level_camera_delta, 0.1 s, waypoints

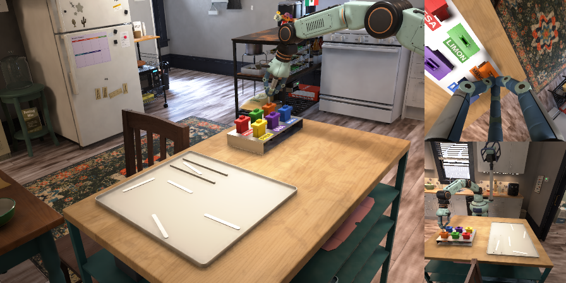R 204 420 1408, -27 93 26, 26 -19 95, 0, tips 0 -7 147, 6 4 147, -6 4 146. Base. Camera 574, -3 40 92, 100 6 0

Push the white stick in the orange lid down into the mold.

R500511501500500500500t500506497i493495495m507495496 B500500500
